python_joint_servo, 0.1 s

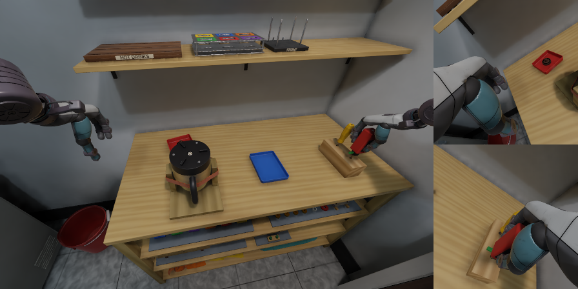R joints 116 95 -101 98 84 -45 6, 607 -693 159, -1 -1 -100, 100 -3 -1, 36, tips 22 30 153, 30 85 154, 6 86 154. L joints 115 70 -85 128 62 -75 62, 639 269 278, 1 0 -100, -100 0 -1, 74, tips 21 -11 153, 30 -105 154, 6 -105 155. Torso joints 471. Base. Head -10 42. Camera 203 -15 619, 73 -13 -67, -17 -99 0
right.servo_j([2.024, 1.664, -1.756, 1.705, 1.470, -0.785, 0.110])
right.gripper.move(0.036)
right.move_thumb(0.022, 0.030, 0.153)
right.move_index(0.030, 0.085, 0.154)
right.move_middle(0.006, 0.086, 0.154)
left.servo_j([2.007, 1.218, -1.483, 2.237, 1.077, -1.314, 1.078])
left.gripper.move(0.074)
left.move_thumb(0.021, -0.011, 0.153)
left.move_index(0.030, -0.105, 0.154)
left.move_middle(0.006, -0.105, 0.155)
torso.move(0.471)
base.move(0.000, 0.000, 0.000)
head.move(-0.173, 0.734)

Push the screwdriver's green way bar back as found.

right.servo_j([2.023, 1.666, -1.755, 1.708, 1.469, -0.786, 0.111])
right.gripper.move(0.021)
right.move_thumb(0.023, 0.041, 0.151)
right.move_index(0.029, 0.079, 0.153)
right.move_middle(0.006, 0.083, 0.153)
left.servo_j([2.007, 1.219, -1.483, 2.238, 1.077, -1.313, 1.078])
left.move_index(0.030, -0.104, 0.154)
left.move_middle(0.006, -0.105, 0.154)
head.move(-0.176, 0.734)
